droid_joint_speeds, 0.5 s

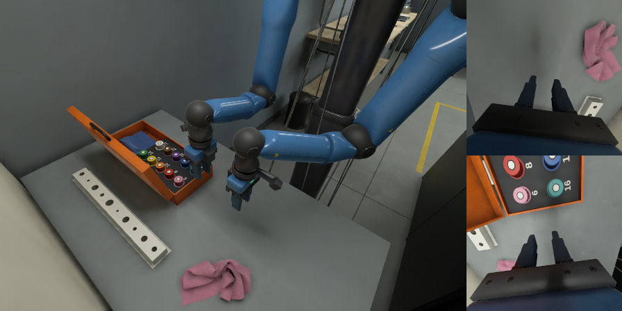R joints 0 0 109 0 -107 -90, 433 -220 141, 3 -1 -100, -100 0 -3, 32. L joints -37 14 91 -1 -103 -53, 437 -51 138, 3 0 -100, 100 0 3, 33. Torso joints 845. Base. Camera 774 165 701, -58 -44 -69, -63 77 4

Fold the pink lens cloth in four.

[-0.43, 0.15, -0.25, -0.04, 0.19, 0.43, 0.66, 0.30, -0.09, 0.01, -0.03, 0.18, -0.31, 0.65, 0.000, 0.000, 0.000, 0.000]
